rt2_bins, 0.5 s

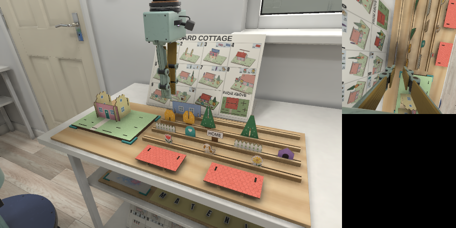R 486 -635 120, -1 2 -100, -100 0 1, 28. Base. Camera -94 -961 382, 77 43 -47, 46 -89 -6

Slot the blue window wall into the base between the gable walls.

0 144 92 115 128 128 128 214 128 128 128
